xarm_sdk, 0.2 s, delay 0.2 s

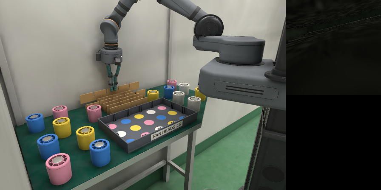R 608 45 77, 8 -3 -100, 15 -99 4, 7. Base. Camera 10 747 389, 48 -80 -36, -86 -51 -1
arm.set_servo_cartesian([608.0, 45.2, 77.4, 177.5, -4.0, 8.7])
arm.set_gripper_position(46)
base.move(0.0, 0.0, 0.0)

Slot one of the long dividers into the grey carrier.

arm.set_servo_cartesian([542.7, 70.9, 111.4, 178.5, -2.5, 8.7])
arm.set_gripper_position(0)
